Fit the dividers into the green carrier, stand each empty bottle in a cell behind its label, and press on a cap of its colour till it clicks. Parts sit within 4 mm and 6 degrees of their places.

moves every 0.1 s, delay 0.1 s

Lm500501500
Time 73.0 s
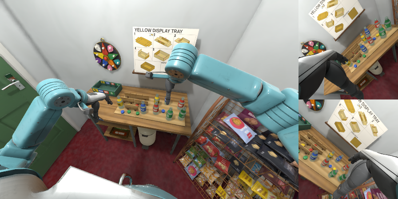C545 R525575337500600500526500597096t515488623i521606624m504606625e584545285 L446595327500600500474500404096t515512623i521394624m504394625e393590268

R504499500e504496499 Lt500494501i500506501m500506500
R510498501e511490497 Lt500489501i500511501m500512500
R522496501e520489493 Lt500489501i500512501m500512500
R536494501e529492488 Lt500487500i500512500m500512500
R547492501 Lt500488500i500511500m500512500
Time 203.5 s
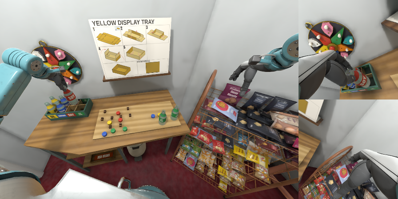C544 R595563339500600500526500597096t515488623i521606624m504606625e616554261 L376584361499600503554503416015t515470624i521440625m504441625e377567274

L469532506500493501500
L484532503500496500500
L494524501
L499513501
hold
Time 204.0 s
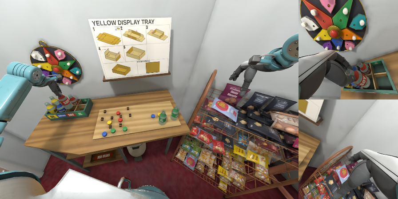C544 R595563339500600500526500597096t515488623i521606624m504606625e616554261 L364598363499600502561503421015t515470624i521440625m504441625e379571272

L501501500
hold
hold
hold
L501502501
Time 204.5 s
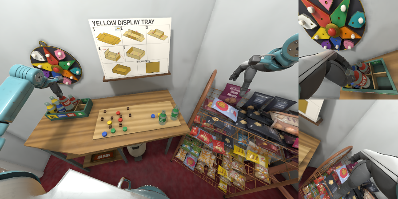C544 R595563339500600500526500597096t515488623i521606624m504606625e616554261 L364598363498600503561503421015t515470624i521440625m504441625e379572272

L501505502501500499500
L501509502
L500513500
L500520500
L500525500
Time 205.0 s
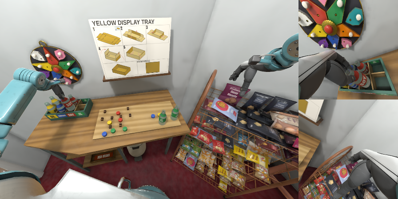C544 R595563339500600500526500597096t515488623i521606624m504606625e616554261 L365604364499600504561503421015t515470624i521440625m504441625e380574272

L500526500
L500523499
L500517499
L500511500
hold
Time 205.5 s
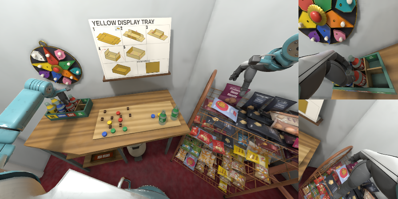C544 R595563339500600500526500597096t515488623i521606624m504606625e616554261 L365614364499600504561503421015t515470624i521440625m504441625e382578270

L500501500t501490497i500506498m500504498
Lt500497499i500502499m500501499
L500500500t500501500i500499500m500499500
Lt500501500i500499500m500499500
Lt500502500i500498500m500498500
Lt500502500i500498500m500497500
Lt500506500i500493500m500492500
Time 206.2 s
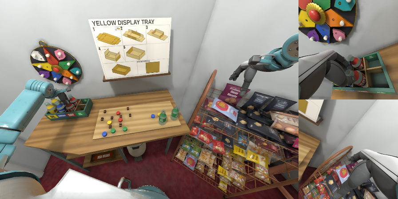C544 R595563339500600500526500597096t515488623i521606624m504606625e616554261 L365615364499600504561503421020t515473624i521437625m504438625e383579270

Lt500506500i500491500m500490500
hold
hold
hold
hold
L500495500
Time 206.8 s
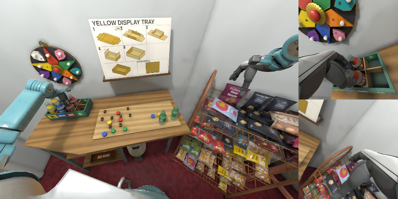C544 R595563339500600500526500597096t515488623i521606624m504606625e616554261 L365615364499600504561503421035t514479624i521428625m504428625e383579270

L501488500
L503478500
L507471499500501500500
L520474497500504500500e494490500
L535484495499507500500
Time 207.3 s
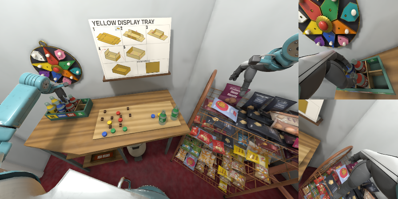C544 R595563339500600500526500597096t515488623i521606624m504606625e616554261 L367605364499600504560504420035t514479624i521428625m504428625e381576271

L547493494499509500500
L554497494500510500500
L556499493500510500500
L556500493500510499500
L556500493500510499500
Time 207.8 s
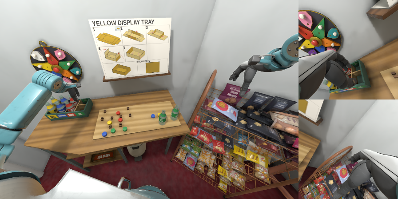C544 R597562339500600500526500597096t515488623i521606624m504606625e617554261 L395602361499600504546504411035t514479624i521428625m504428625e383577271

L556500493500510500500
L556500493499510500500
L556499493499510500500
L556499493500510499500
L556500493500510499500
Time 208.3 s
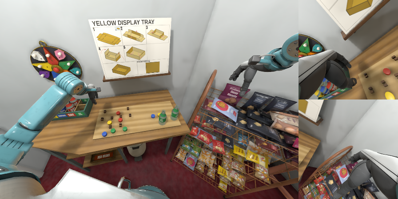C544 R597562339500600500526500597096t515488623i521606624m504606625e617554261 L424601357499600503529503404035t514479624i521428625m504428625e389582277

L555500493500511500500
L556499493500511500500
L556499493500510500500
L556500493500510500500
L555500493500510500500
